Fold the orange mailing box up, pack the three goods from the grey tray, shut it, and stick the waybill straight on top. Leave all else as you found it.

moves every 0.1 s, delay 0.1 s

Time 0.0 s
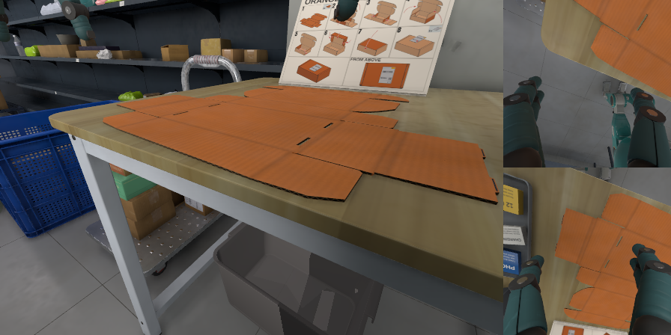C527 R541494308500600499403500524126t500425646i512574647m488574647e610446281 L434498333500600500597500477126t500575645i512426647m488426647e378450286 E513527

hold
R500497500e499504502 L500497500
R500489500e498508504 L500489500e499498501
R500481500e496505505 L500481500e500495503
R500476500501500500500e495500504 L500476500e500493504
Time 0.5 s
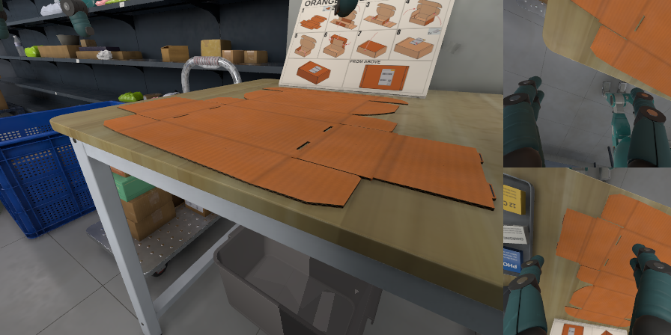C527 R541493307500600500403500524126t500425646i512574647m488574647e609450282 L434497333500600500597500477126t500575645i512426647m488426647e378452286 E513527

R500473500e494495503 L500473500e501491504
R500477500e495493502 L500477500500500500500e501492504
R500481500e495493501 L500481500e501492503
R500486500499500500500e496495501 L500486500e500490502
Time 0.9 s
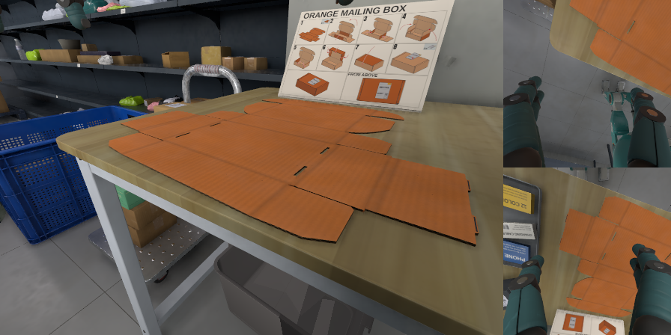C527 R541491307500600500403500524126t500425646i512574647m488574647e607458282 L434495332500600500597500477126t500575645i512426647m488426647e378458287 E513527

R500494500e496503501 Le502496501
Re497506502
hold
L500498500500500500500
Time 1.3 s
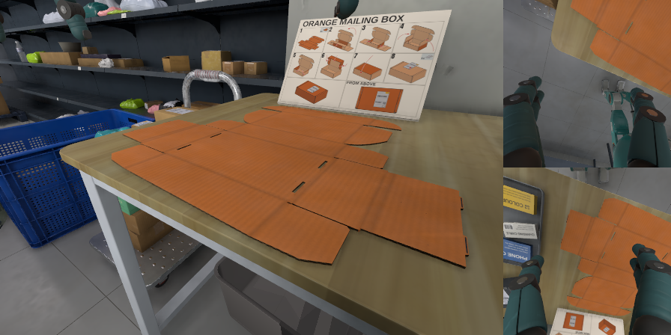C527 R541493306499600499403500524126t500425646i512574647m488574647e605462282 L434498332500600500597500477126t500575645i512426647m488426647e378460288 E513527

hold
E499500
E486497
R500500500 E462490
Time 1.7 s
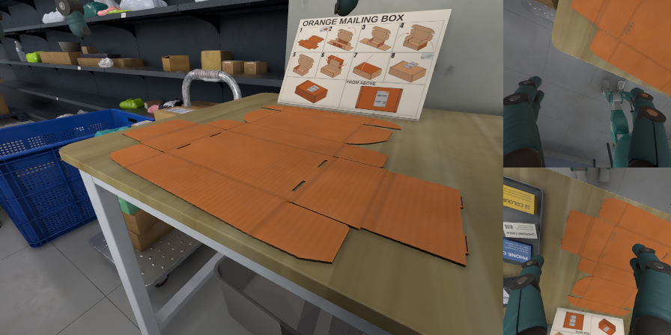C527 R540493306499600500403500523126t500425646i512574647m488574647e605462283 L434497332500600500597500477126t500575645i512426647m488426647e378460287 E513527

L500500500 E437484
E426481
E439484
hold
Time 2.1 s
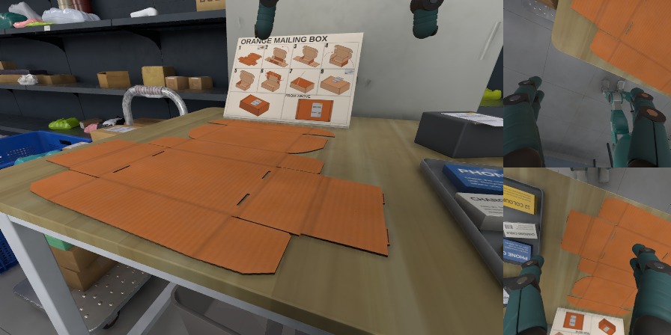C523 R520495313500600500400500499126t500425646i512574647m488574647e589464306 L410498312500600500600500501126t500575645i512426647m488426647e367462255 E499523

hold
hold
hold
hold
hold
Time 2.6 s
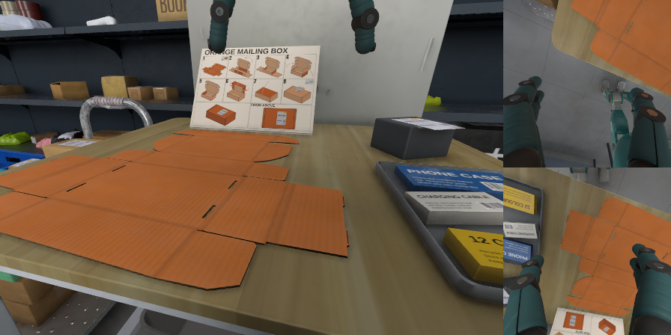C522 R512495315500600499400500490126t500425646i512574647m488574647e581464313 L403499304500600500599500510126t500575645i512426647m488426647e365462243 E494522

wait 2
B500503498
B499507495
B498512492
B498515490
B497518488
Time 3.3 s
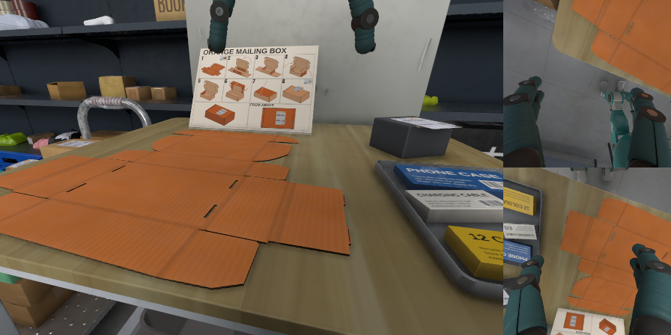C522 R512495315500600499400500490126t500425646i512574647m488574647e581464313 L403499304500600500599500510126t500575645i512426647m488426647e364462244 E494522

B497521486
B497524484
B496528482
B496530480
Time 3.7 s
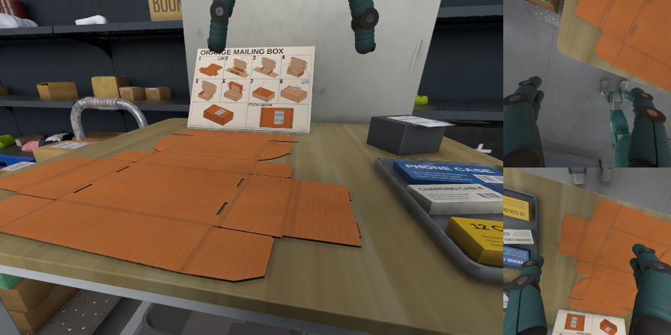C522 R512495315500600500400499490126t500425646i512574647m488574647e581464314 L403499304500600500599500510126t500575645i512426647m488426647e365462243 E494522

B496532478
B495534477
B495536476
B495538475
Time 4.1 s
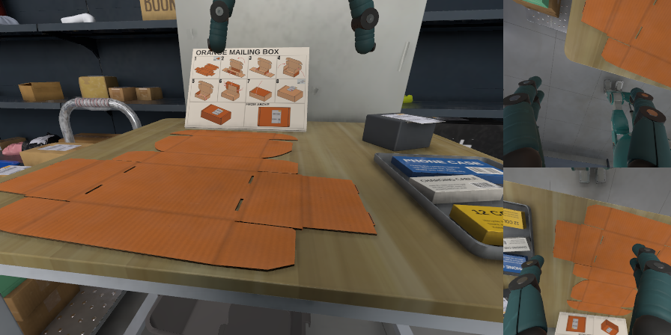C522 R512495315500600499400499490126t500425646i512574647m488574647e580464312 L403499304500600500599500510126t500575645i512426647m488426647e364462244 E494522

B495539474
B495539474
B495539474
B495539474
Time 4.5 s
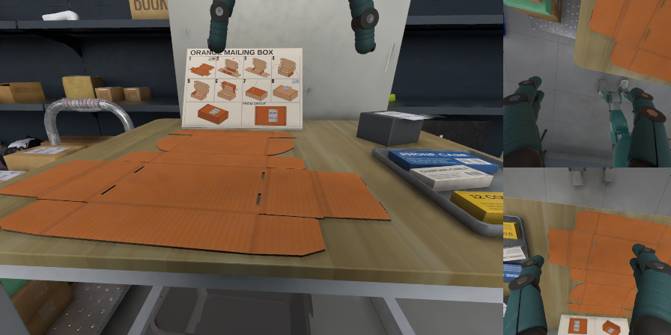C522 R512495315500600500400500490126t500425646i512574647m488574647e581464313 L403499304500600500599500510126t500575645i512426647m488426647e365462243 E494522

B495539474
B495539474
B495537476
B495535477
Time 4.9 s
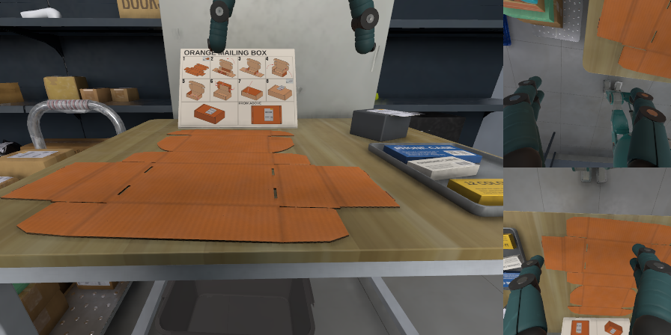C522 R512495315500600500400500490126t500425646i512574647m488574647e580464312 L403499304500600500599500510126t500575645i512426647m488426647e364462244 E494522

B496533477
B496531479
B496530480
B496527482
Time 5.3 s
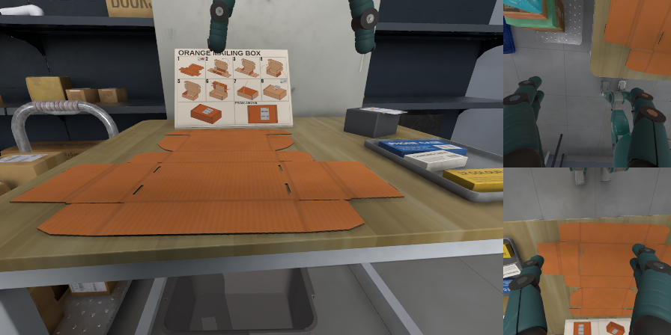C522 R512495315500600499400500490126t500425646i512574647m488574647e581464312 L403499304500600500599500510126t500575645i512426647m488426647e364462244 E494522

B497524484
B497520487
B498516489
B498513491
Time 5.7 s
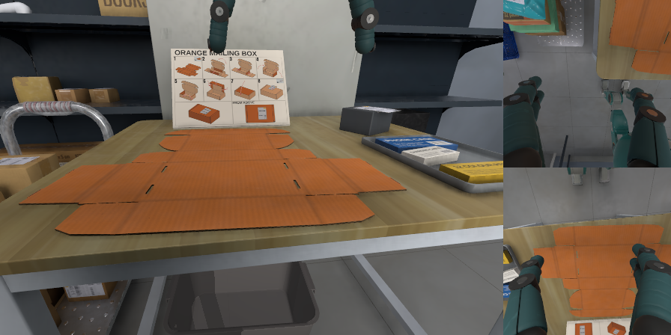C522 R512495315500600500400500490126t500425646i512574647m488574647e582464313 L403499304500600500599500510126t500575645i512426647m488426647e365462243 E494522

B498510494
B499506496
hold
hold
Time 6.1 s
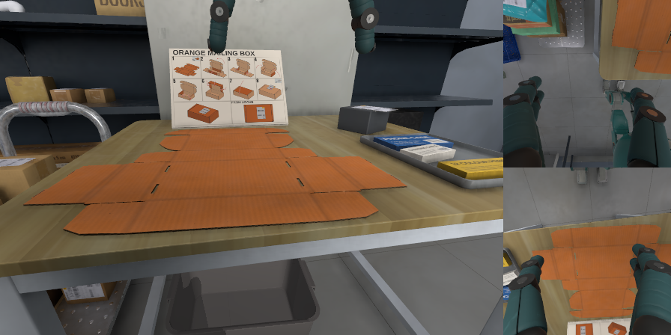C522 R512495315500600500400500490126t500425646i512574647m488574647e582464314 L403499304500600500599500510126t500575645i512426647m488426647e365462243 E494522

hold
hold
hold
hold
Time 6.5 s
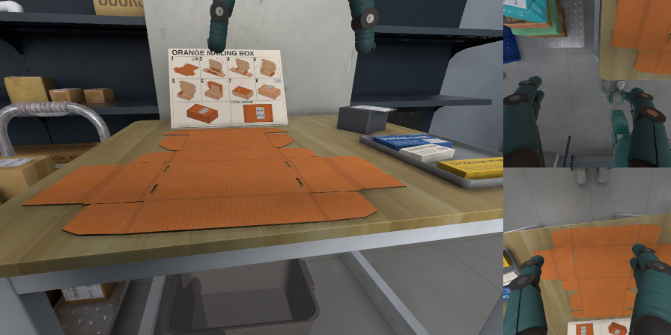C522 R512495315500600500400500490126t500425646i512574647m488574647e581464313 L403499304500600500599500510126t500575645i512426647m488426647e365462243 E494522

L503501500500500499500
L507502500500501496500
L512504500499501493500
L518505501499501491500e500502501
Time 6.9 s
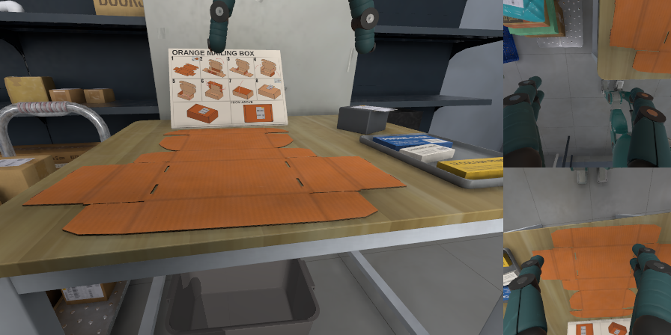C522 R512495315500600500400500490126t500425646i512574647m488574647e581464313 L405500303504600500599496509126t500575645i512426647m488426647e365463243 E494522

L524505500498502488500e500504502
L528504499498502486500e500503501
L533504499498501483500e500506502
L537502499497500480500e500507503
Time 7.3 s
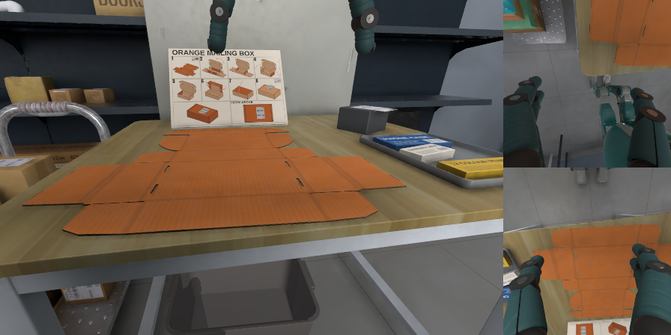C522 R512495315500600499400500490126t500425646i512574647m488574647e581464313 L415501303519598497598481508126t500575645i512426647m488426647e365464244 E494522

L541499499496500478500e500508503
L544496498495499475500e501508504
L546491499494497473500e500509502
L546485500493495471500e501509503
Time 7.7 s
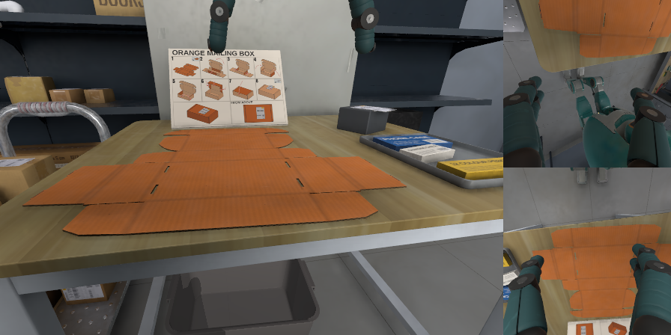C522 R512495315500600500400500490126t500425646i512574647m488574647e581464313 L433501302549587492587452510126t500575645i512426647m488426647e366468246 E494522

L545478502491493469500e501510503
L542474506489491468500e501513503
L538470510487488468500e501516503
L532465516485486468500e502514504
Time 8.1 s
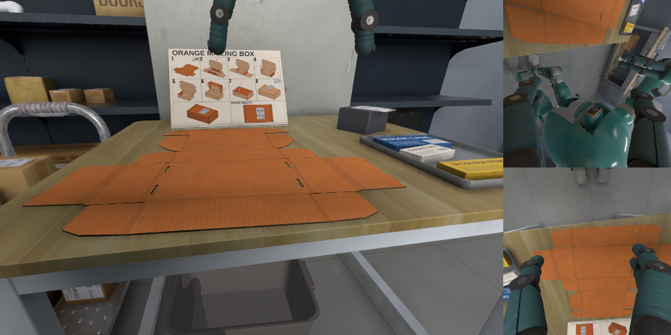C522 R512495315500600499400500490126t500425646i512574647m488574647e581464313 L453492303582556489556422527126t500575645i512426647m488426647e366472248 E494522

L525464522482484467500e502514503
L517466529479482467500e502514502
L508471536476481469500e502516502
L500478543473479471500e502516501
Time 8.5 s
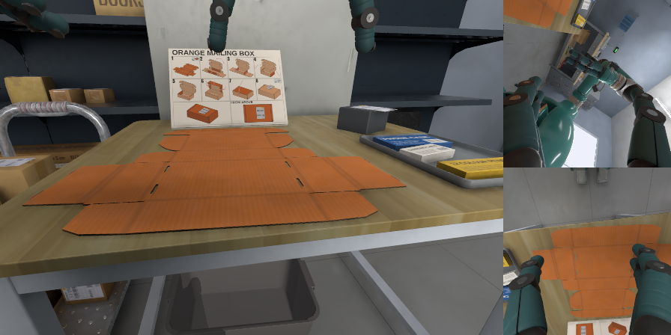C522 R512495315500600500400500490126t500425646i512574647m488574647e581464314 L465474315600505506500420560126t500575645i512426647m488426647e367480249 E494522

L493488548470478472500e504517503
L487499550467479474500e503517501
L483511549465480476500e504516502
L482520545463482478500e503514501
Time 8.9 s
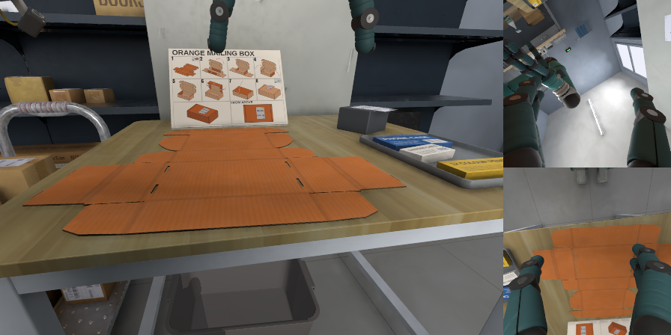C522 R512495315500600500400500490126t500425646i512574647m488574647e581464313 L461470336589478541454463580126t500575645i512426647m488426647e369486250 E494522

L485527539462485479500e504513503
L489531532461488480500e504511503
L493531524462491482500e504508504
L497528516464494483500
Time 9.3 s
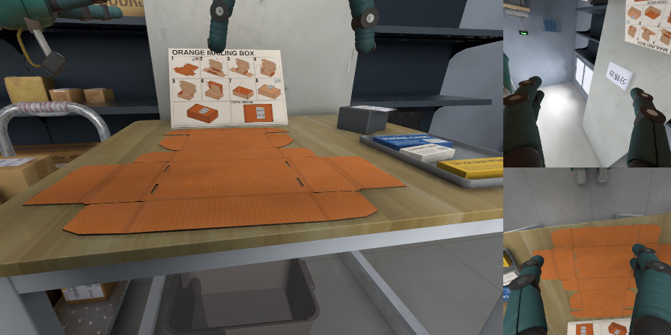C522 R512495315500600500400500490126t500425646i512574647m488574647e581464313 L455483352571487569435525572126t500575645i512426647m488426647e370491252 E494522

L500525510466496484500
L502521505468497486500e502501504
L502520500470498488500e502504502
L503520495471500491500e501501502
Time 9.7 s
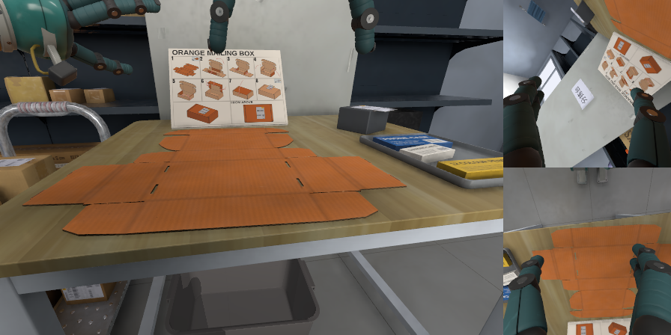C522 R512495315500600500400500490126t500425646i512574647m488574647e581464313 L454492356566505575441565548126t500575645i512426647m488426647e371491253 E494522

L501520492473501494500e500497501
L500521488476502497500e499496499
L499523484478504500500e498498497
L498523480479506501500e498498497
